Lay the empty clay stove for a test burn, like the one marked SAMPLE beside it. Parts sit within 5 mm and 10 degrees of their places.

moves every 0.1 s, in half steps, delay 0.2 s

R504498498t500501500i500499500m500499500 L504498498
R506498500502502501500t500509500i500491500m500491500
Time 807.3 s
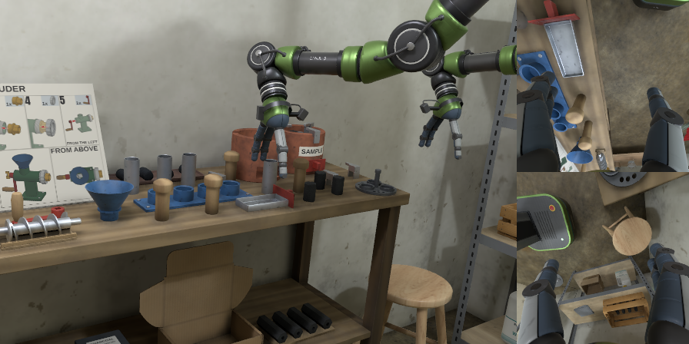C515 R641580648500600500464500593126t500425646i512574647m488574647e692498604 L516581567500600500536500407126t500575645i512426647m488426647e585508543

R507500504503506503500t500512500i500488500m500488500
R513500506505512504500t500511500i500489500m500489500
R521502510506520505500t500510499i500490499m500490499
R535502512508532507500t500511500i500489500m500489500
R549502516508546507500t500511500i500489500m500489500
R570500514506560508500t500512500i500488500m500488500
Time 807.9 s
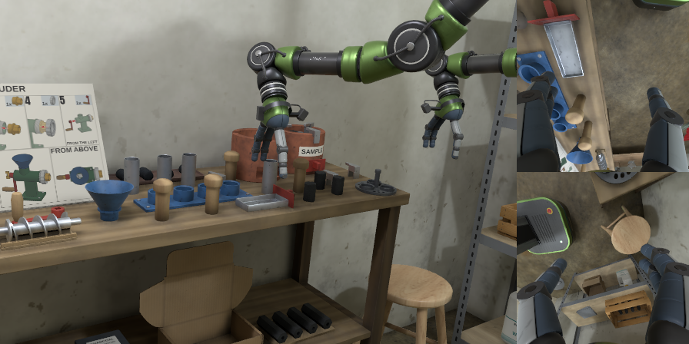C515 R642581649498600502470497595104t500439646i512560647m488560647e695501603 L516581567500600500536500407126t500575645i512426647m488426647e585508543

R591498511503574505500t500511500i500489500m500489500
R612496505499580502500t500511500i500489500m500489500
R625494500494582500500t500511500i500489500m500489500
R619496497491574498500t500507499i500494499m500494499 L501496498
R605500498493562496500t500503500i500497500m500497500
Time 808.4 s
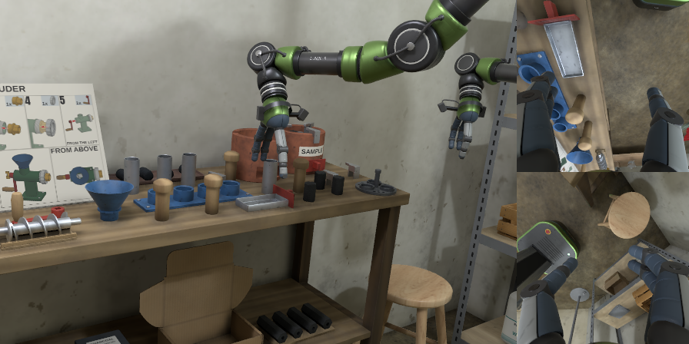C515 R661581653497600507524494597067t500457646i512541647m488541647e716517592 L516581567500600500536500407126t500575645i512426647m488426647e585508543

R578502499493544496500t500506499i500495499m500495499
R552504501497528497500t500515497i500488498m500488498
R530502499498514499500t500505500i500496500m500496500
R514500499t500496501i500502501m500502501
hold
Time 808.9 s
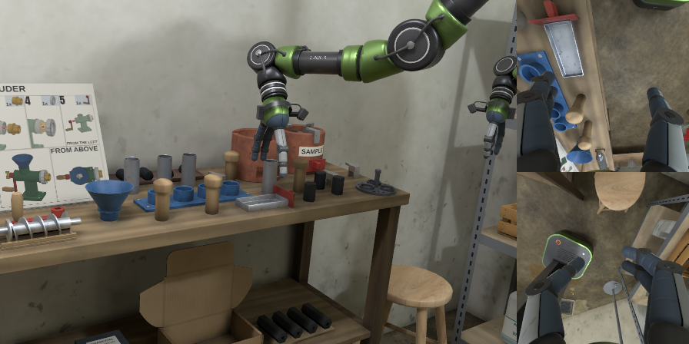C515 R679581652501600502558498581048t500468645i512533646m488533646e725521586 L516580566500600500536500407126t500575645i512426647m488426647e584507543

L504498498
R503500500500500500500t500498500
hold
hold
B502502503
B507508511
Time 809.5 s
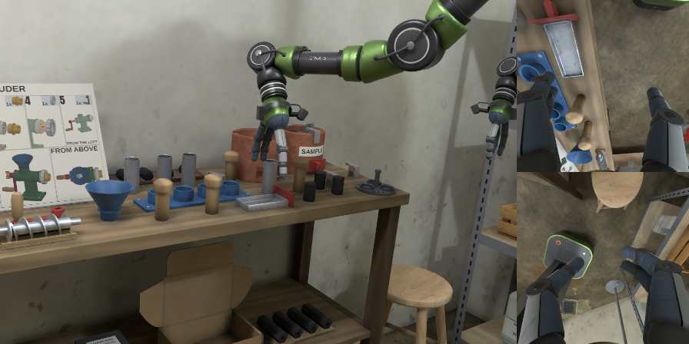C515 R681581652501600502560497580054t500464646i512534647m488534647e725521586 L516581567500600500536500407126t500575645i512426647m488426647e585507543

R501498498 B513517523
B520526534
B526534543
B530541552
B534547559
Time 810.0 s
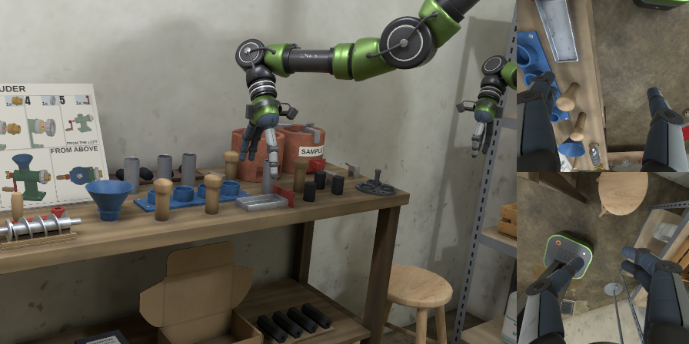C515 R666581654500600502555498584054t500464645i512534647m488534647e713521590 L507579558500600500542500409126t500575645i512426647m488426647e575507539

B536551565
B538554568
B538555570
B538554569
B537552567
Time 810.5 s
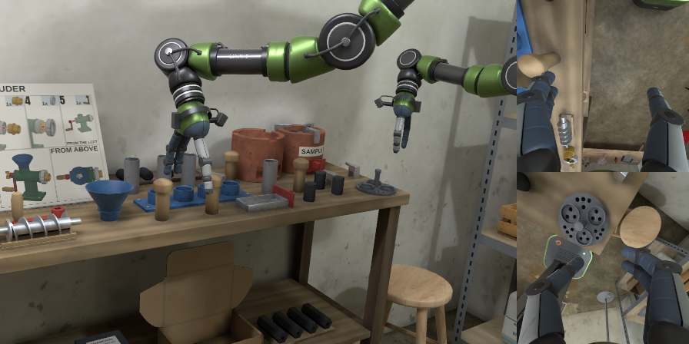C515 R604581650501600502535498594054t500464645i512534647m488534647e666521599 L470581521500600500561500421126t500575645i512426647m488426647e543508517

B535549563
B532544557
B528538549
B523531540
B517523530
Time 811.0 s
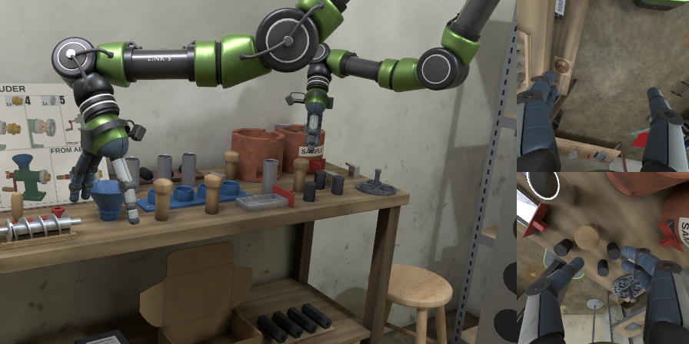C515 R537581628501600503509497600054t500464645i512534647m488534647e607521594 L441581469501600500579500439126t500575645i512426647m488426647e511508482

B511514519
hold
hold
hold
hold
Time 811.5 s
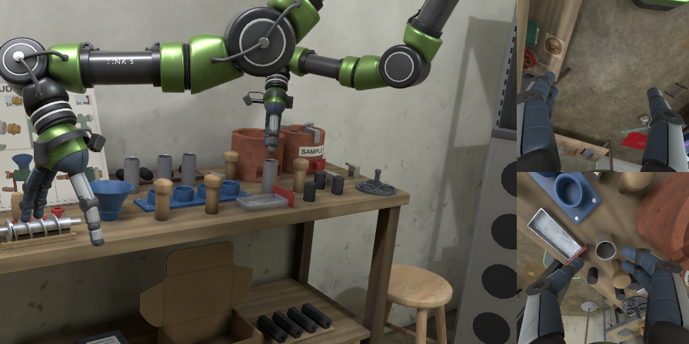C515 R518581618500600503501497600054t500464645i512534647m488534647e594521591 L435581452501600500584500446126t500575645i512426647m488426647e506508474

hold
hold
hold
hold
hold
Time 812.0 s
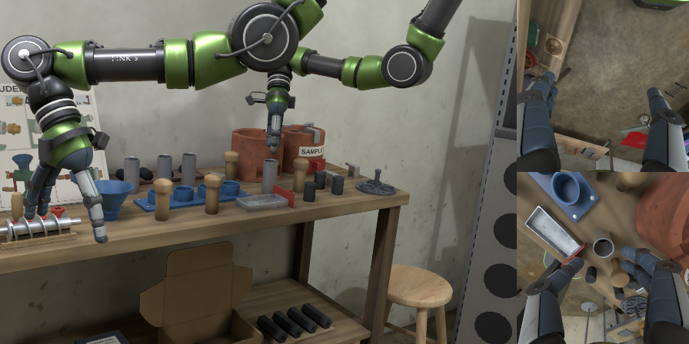C515 R519581619500600503502497600054t500464645i512534647m488534647e594521591 L435581453500600500584500445126t500575645i512426647m488426647e505507474

hold
R505506504
R502516504
R502532504
R502546504
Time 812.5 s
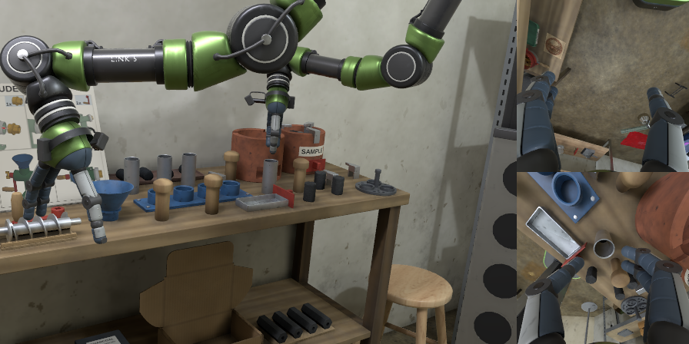C515 R519581619500600502502498600054t500464645i512534647m488534647e594521591 L436580453500600500584500445126t500575645i512426647m488426647e505508474

R502550504
R503544503t500504500i500496500m500496500
R504534501t500512500i500488500m500488500
R503524500t500512500i500488500m500488500
R503512500t500502500i500499500m500499500
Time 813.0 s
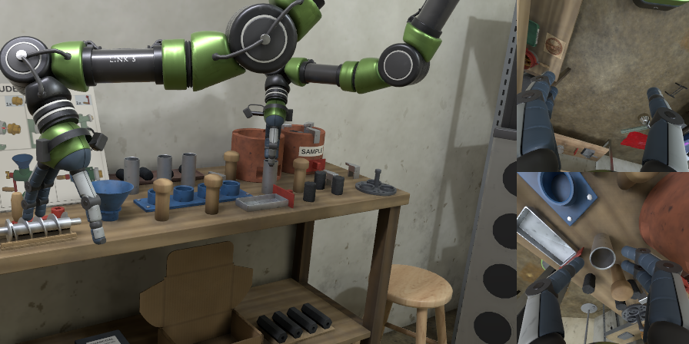C515 R519590620500600502502498600053t500464645i512534647m488534647e592520592 L435581453500600500584500445126t500575645i512426647m488426647e505507474

Rt500504499i500497499m500497499
Rt500509497i500494498m500494498
Rt500516495i500487497m500487497
Ri500488497m500489497
Rt500514496i500488497m500489497
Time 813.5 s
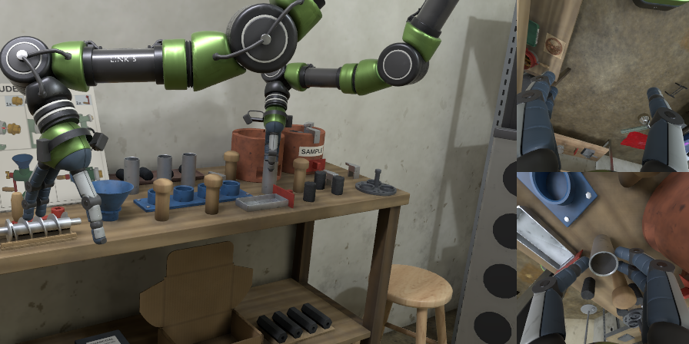C515 R519594620500600503502497600033t500474645i512525646m488524646e592520592 L436581453500600500584500445126t500575645i512426647m488426647e505507474

hold
hold
Rt500513496
hold
R504496501
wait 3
R503490500
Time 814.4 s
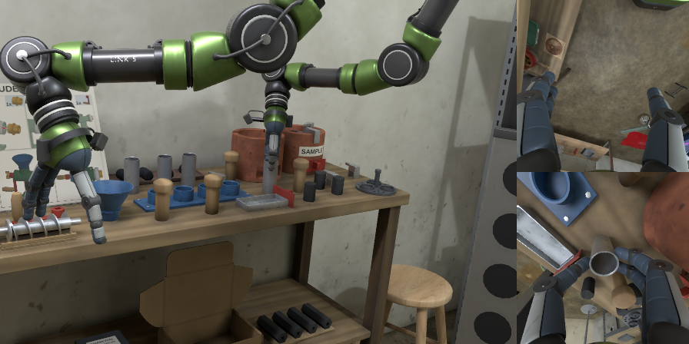C515 R519594620500600503502497600031t500476644i512524646m488523646e592520592 L436581453500600500584500445126t500575645i512426647m488426647e505507474

R501480498
R493466499
R481460497
R464470495
R454490495500500497500
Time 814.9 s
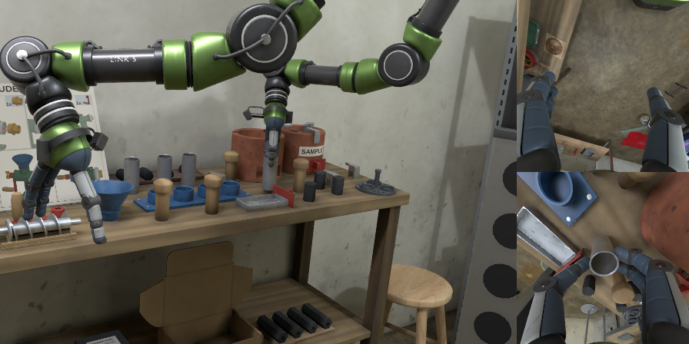C515 R518590620500600503502497600031t500476644i512524646m488523646e592520592 L436581453500600500584500445126t500575645i512426647m488426647e505507474

R459502496
R473504498
R489500498
hold
hold
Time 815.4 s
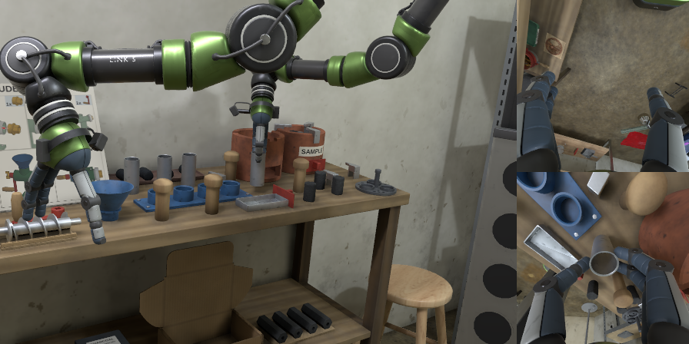C515 R509588619501600503501497600031t500476644i512524646m488523646e585517594 L435581453500600500584500445126t500575645i512426647m488426647e505507474

hold
hold
R502504501
R502512501
R502518501
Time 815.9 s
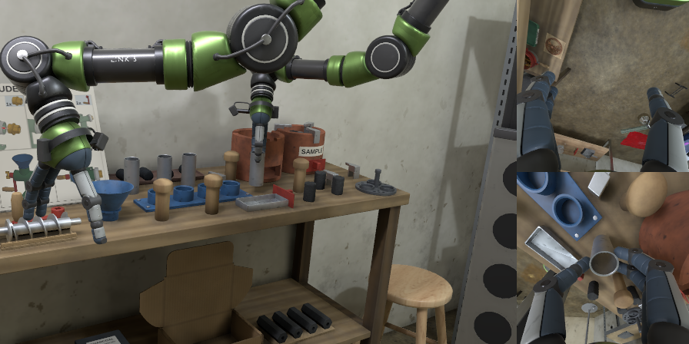C515 R509588619501600503501497600031t500476644i512524646m488523646e584517594 L436581453500600500584500445126t500575645i512426647m488426647e505508474

R502522501
R502520501
R503514500
R503506500
hold
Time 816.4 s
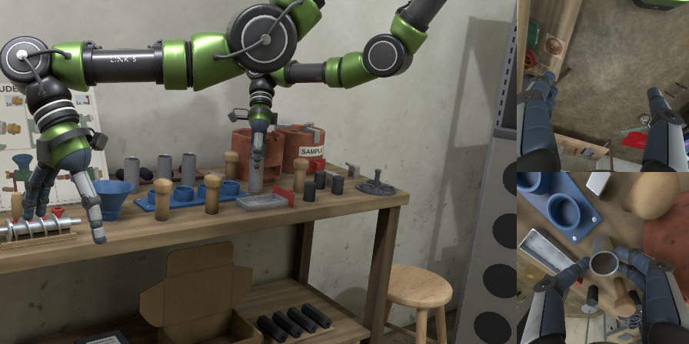C515 R509593619501600502501498600031t500476644i512524646m488523646e583516595 L436581453500600500584500445126t500575645i512426647m488426647e505508474

hold
R503500500t500510497i500490497m500492498
Rt500503499i500497499m500497499
Rt500499500i500501500m500501500
Rt500498500i500502500m500502500
Rt500497500i500504500m500503500
Rt500496500i500504500m500504500
Rt500493500i500507500m500508500
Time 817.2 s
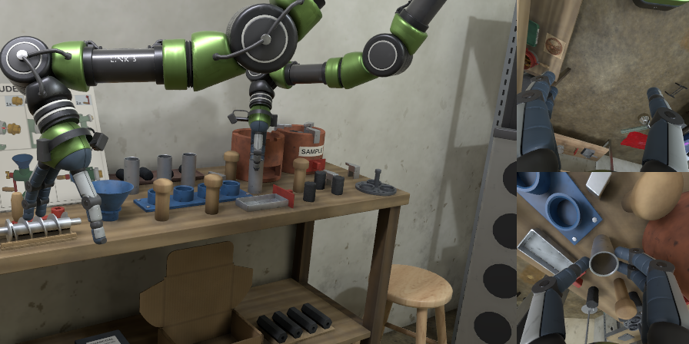C515 R509594619501600503501497600034t500474645i512525646m488524646e583516595 L436581453500600500584500445126t500575645i512426647m488426647e505507474

hold
hold
Rt500498501
hold
hold
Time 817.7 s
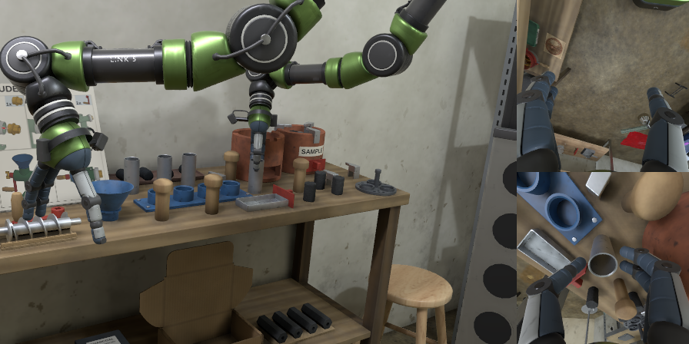C515 R509594619501600503501497600050t500466645i512533646m488533646e583516595 L436581453500600500584500445126t500575645i512426647m488426647e505508474

R504496501
R504490501
R503478500
R503456500
R504438501502498501500t500504500i500496500m500496500
R518434513513488506500t500505500i500495500
R536440526525476511500t500505500m500496500
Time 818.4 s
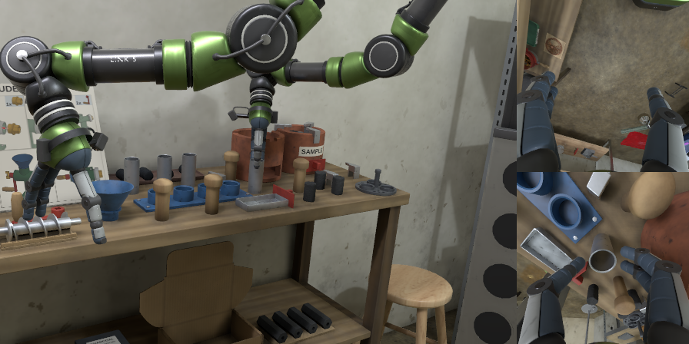C515 R509589619501600503501497600050t500466646i512533646m488533646e584517594 L436581453500600500584500445126t500575645i512426647m488426647e505508474

R560454544538462517500t500505500i500495500m500496500
R578466560545448521500t500503499i500498500m500498500
R593480570548438518500t500508498i500495499m500494499
R600490574546430514500t500502499i500499500m500499500
R607502569539428504500t500506499i500495499m500496499
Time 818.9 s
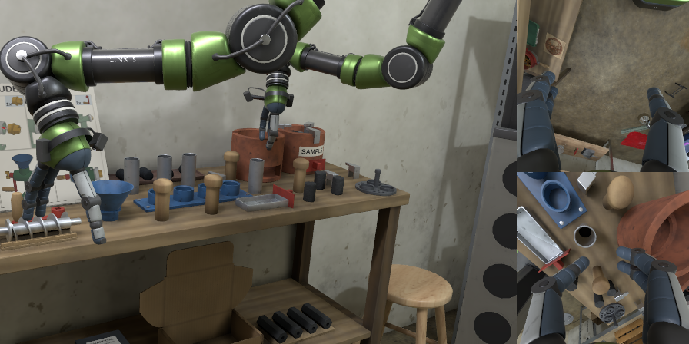C515 R517578626489597522482476596038t500472646i512527646m488528646e596522588 L435581453500600500584500445126t500575645i512426647m488426647e505508474

R611512562530428497500t500497501i500501501m500501501
R616520553520428486500
R622524543514428481500m500501501
R630528534507428474500i500501500
R636528523501430469500
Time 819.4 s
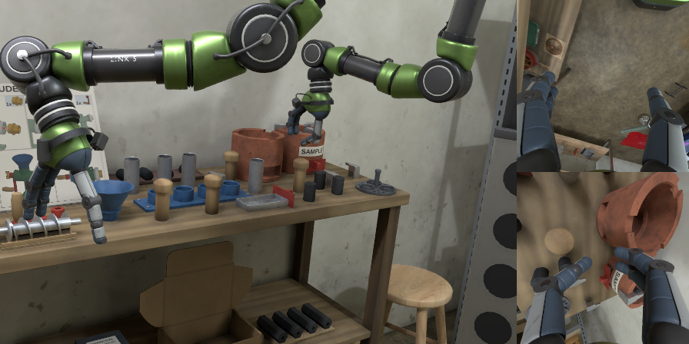C515 R540578641468588535438453563034t500475645i512525647m488526646e615527580 L436581453500600500584500445126t500575645i512426647m488426647e505507474

R642526517496432462500
R644524514490432457500
R644526511486434456500
R640528510484436457500
R625530506485442463500
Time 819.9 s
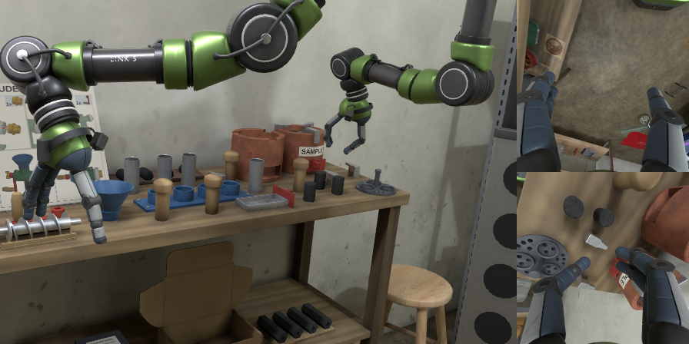C515 R573584646477596516404475515036t500473645i512526647m488526647e624527572 L436581453500600500584500445126t500575645i512426647m488426647e505507474

R604530503488450468500
R572524502491464479500
R548520502495476488500
R524512503498488493500
hold
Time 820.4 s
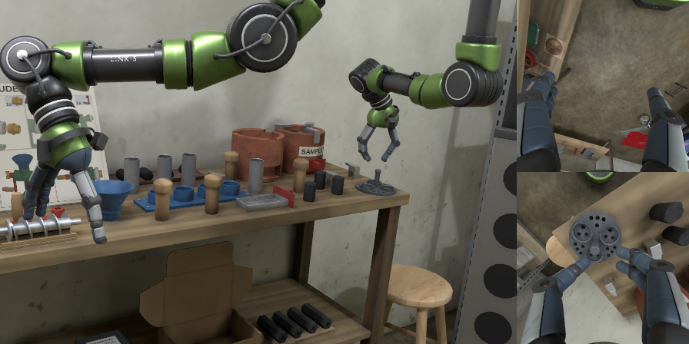C515 R596590646497600501402497480036t500473645i512526647m488526647e626527568 L436580453500600500584500445126t500575645i512426647m488426647e505507474

hold
hold
R503500500
hold
hold
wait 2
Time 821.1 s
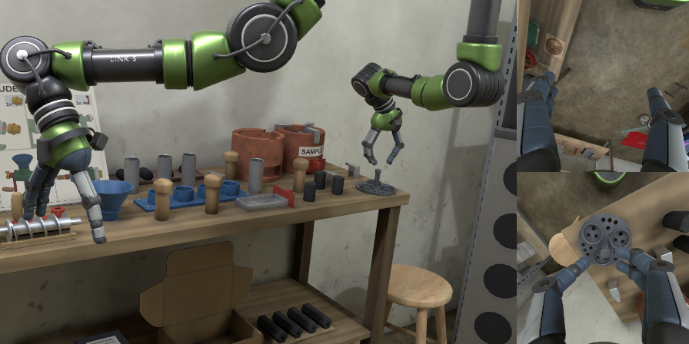C515 R599592646500600500403500474036t500473645i512526647m488526647e626527568 L436581453500600500584500445126t500575645i512426647m488426647e505507474

R503502500
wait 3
R503510503t500504500i500496500m500496500
R502522504i500495500m500495500
R502536504t500504500i500495500m500495500
R502544501i500499500m500498500
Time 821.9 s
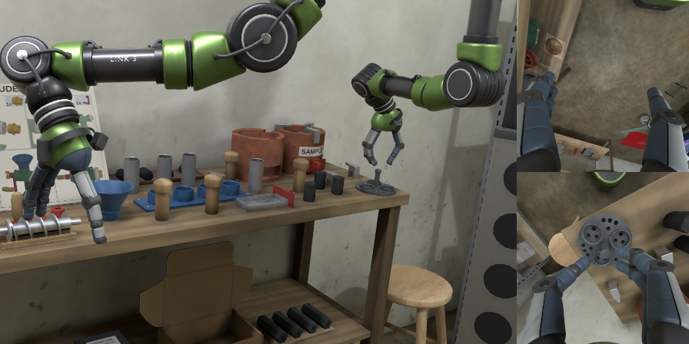C515 R599592646500600500403500475035t500474645i512525647m488525647e626527568 L436581453500600500584500445126t500575645i512426647m488426647e505507474

R503542500t500506499i500496499m500496499
R503532500t500504500i500495500m500495500
R503518500t500504500
Rt500503501i500496501m500496501
Rt500504500i500495500m500495500
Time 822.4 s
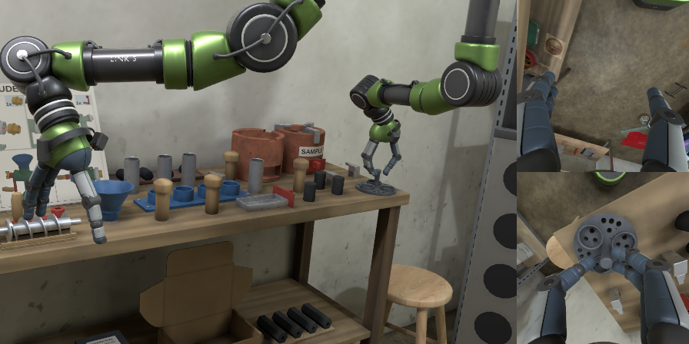C515 R599601647500600500403500475022t500481645i512519646m488519646e625527569 L436581453500600500584500445126t500575645i512426647m488426647e505507474

Rt500504500i500495500m500495500
Rt500505500i500494500m500494500
Rt500504500i500495500m500495500
Rt500504500i500500499m500499499
Rt500505500i500501499m500500499
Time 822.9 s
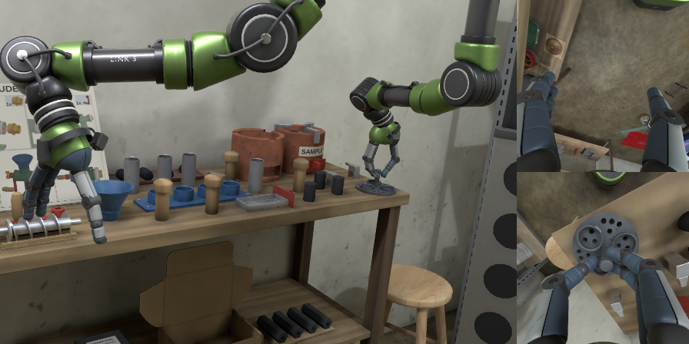C515 R599602647500600500403500475009t500486645i512513647m488512647e625527570 L436581453500600500584500445126t500575645i512426647m488426647e505507474

Rt500501500i500498499m500498499
Rt500504498i500493498m500494498
Rt500507496i500489497m500490497
Rt500510495i500489496m500489496
Ri500491497
hold
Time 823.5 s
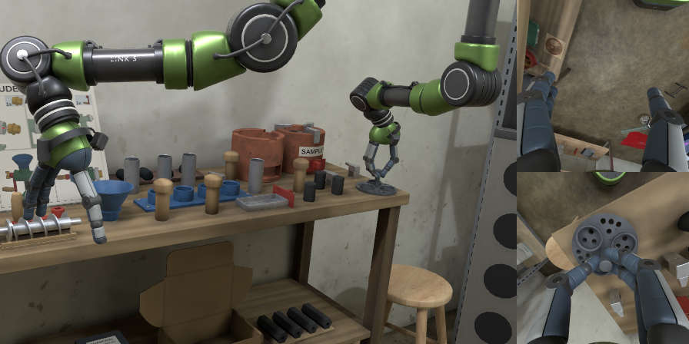C515 R599602647500600500403500475004t500490645i512510646m488510646e625527569 L436581453500600500584500445126t500575645i512426647m488426647e505507474

R503490500
R502476501
R496454502500498500500
R485432502500496500500
R455412503500488500500
R425406507500482500500
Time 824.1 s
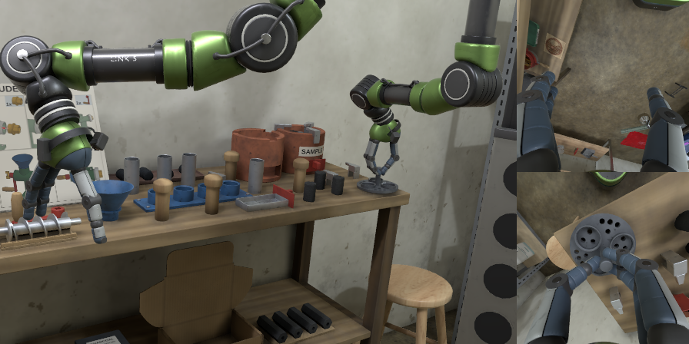C515 R599599647500600500403500474001t500490645i512508646m488508646e625527569 L436580453500600500584500445126t500575645i512426647m488426647e505507474

R397408509499476502500
R383414509497472500500
R377420510499470502500
R375424510499470502500
R372430510499470504500
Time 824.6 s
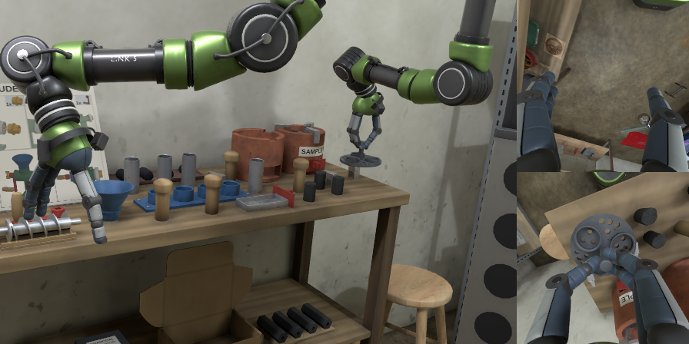C515 R582580648500600500408500461001t500490645i512508646m488508646e621527575 L436580453500600500584500445126t500575645i512426647m488426647e505507474

R369434513499470504500
R366444516499472502500
R364452522500474500500
R362466528500476500500
R363478532500476500500
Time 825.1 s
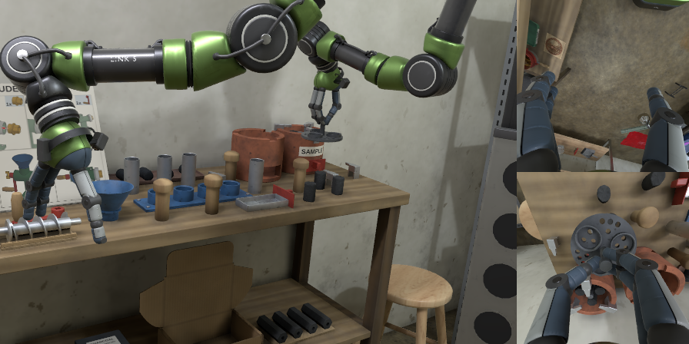C515 R552566651500600499419499441001t500490645i512508646m488508646e605525588 L436580453500600500584500445126t500575645i512426647m488426647e505507474

R370490533500478500500
R382496529502480501500
R402502524500484503500
R427504516500486503500
R455504512500490503500
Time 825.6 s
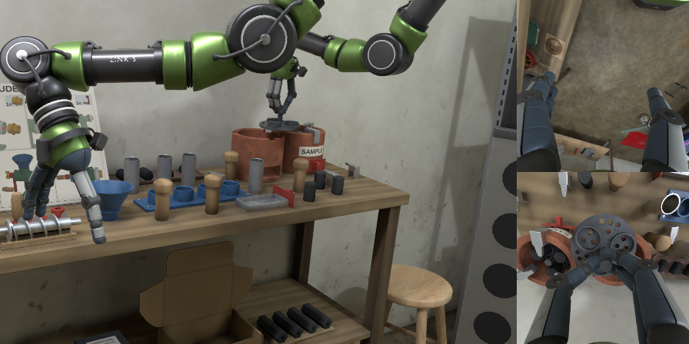C515 R519563659501600499432500426001t500490645i512508646m488508646e579512601 L435581453500600500584500445126t500575645i512426647m488426647e505508474

R475504507
R489500504500498503500
hold
hold
hold
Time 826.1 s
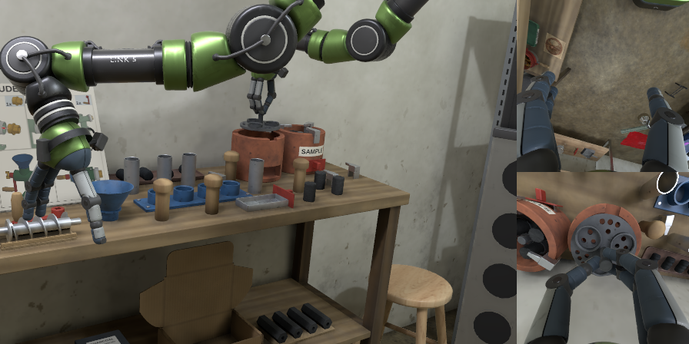C515 R510564661500600499437499423001t500490645i512508646m488508646e573508603 L436581453500600500584500445126t500575645i512426647m488426647e505508474

hold
hold
R504492501
hold
hold
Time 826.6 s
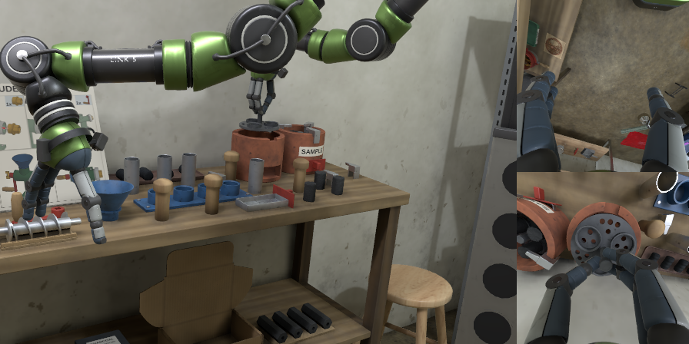C515 R510564661500600499437499423001t500490645i512508646m488508646e574508603 L435581453500600500584500445126t500575645i512426647m488426647e505508474

hold
R504500501499500502500
R504510501496500505500
R504526501
R504542501496500505500
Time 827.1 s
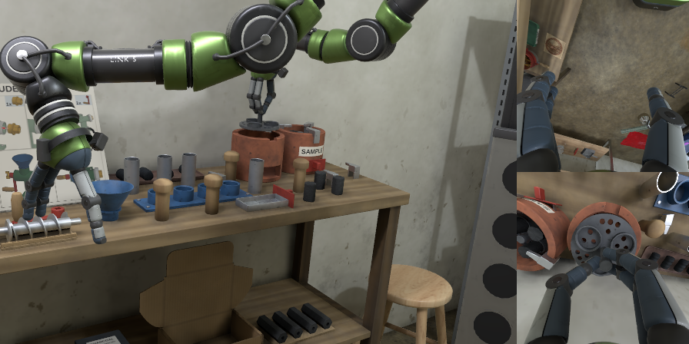C515 R510564661500600499437499423001t500490645i512508646m488508646e574508603 L435581453500600500584500445126t500575645i512426647m488426647e505508474

R504552501
R503554500
R503554500500500500500
R504552498
R504546498
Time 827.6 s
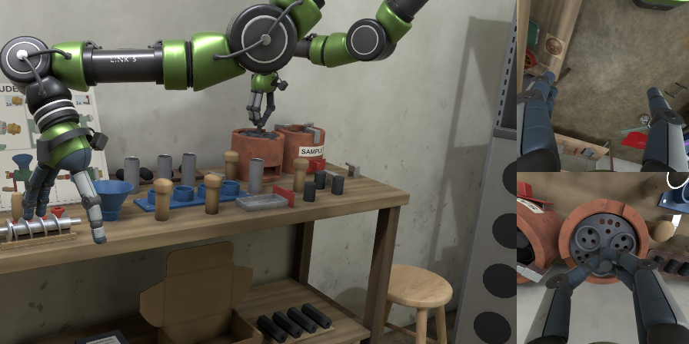C515 R510575661497600496437495423001t500490645i512508646m488508646e574508604 L436581453500600500584500445126t500575645i512426647m488426647e505508474

R504536498
R503524500
R503514500
R503506500
hold
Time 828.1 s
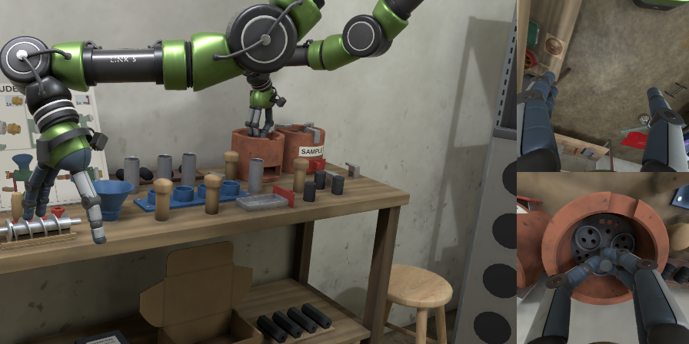C515 R510586661498600496437496423001t500490645i512508646m488508646e572506606 L435581453500600500584500445126t500575645i512426647m488426647e505508474

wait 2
R506500500t500508496i500494497m500494497
R506504500t500499499i500502499m500503499
R506506500t500489500i500511500m500512500
R504508498t500486501i500514501m500515501
Rt500487501i500515501m500515501
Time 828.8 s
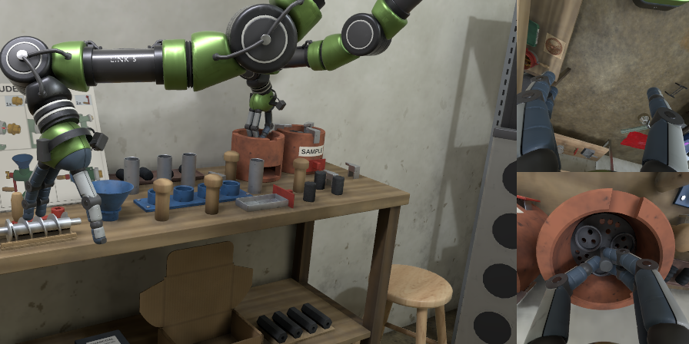C515 R510587661498600497437496423002t500490644i512509646m488508645e571505606 L436581453500600500584500445126t500575645i512426647m488426647e505508474

Rt500493501i500508501m500508501
R503496500i500503500m500503500
R504492501
R504484501i500499500m500499500
R504476501t500501500
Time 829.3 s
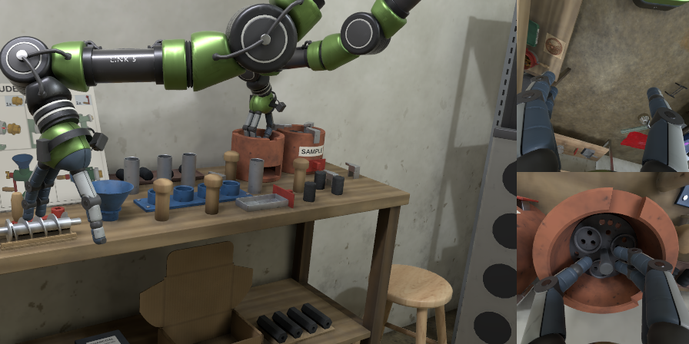C515 R510588661498600496437496423031t500476645i512524647m488524646e570505606 L435581453500600500584500445126t500575645i512426647m488426647e505508474

R504462498
R505448497500498500500t500496500i500505500m500505500
R509436487497492497500t500492500i500508500m500508500
R516432469497484495500
R532446435495470488500
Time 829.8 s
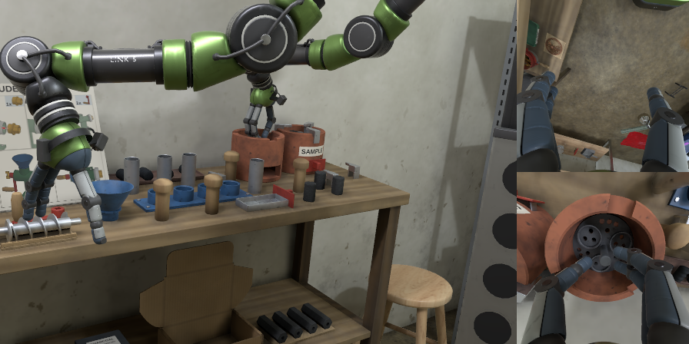C515 R510582661498600496437496422031t500475645i512524647m488524646e573507605 L436581453500600500584500445126t500575645i512426647m488426647e505508474

R546466405493456483500
R557486383491444479500
R562500374493438478500
R565516371493436478500
R563528372493436478500
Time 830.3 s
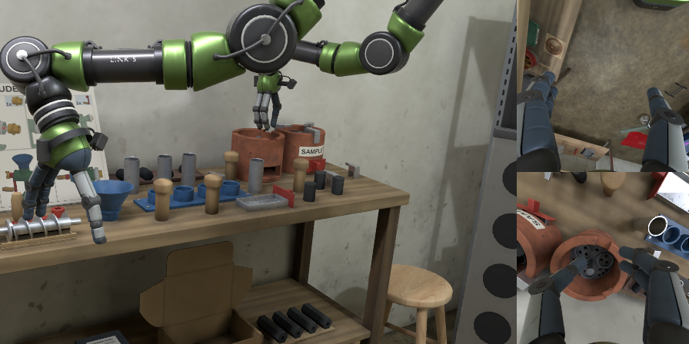C515 R518572643510599493463498407046t500468645i512531647m488531646e586518591 L436581453500600500584500445126t500575645i512426647m488426647e505508474

R564540378491434479500
R564550384493434481500
R568562397495432482500
R568570416499432483500
R562570453505436486500
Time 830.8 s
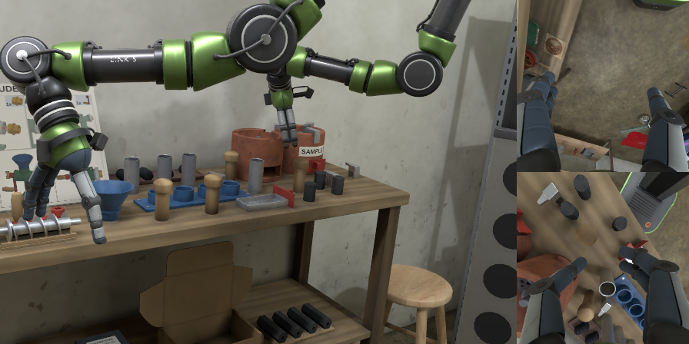C515 R531578618527596498507496400046t500468645i512531647m488531646e601525579 L436581453500600500584500445126t500575645i512426647m488426647e505507474

R553562485509446487500
R537548503509462492500
R525532508507476495500 L502498501
R513516506504488498500
hold
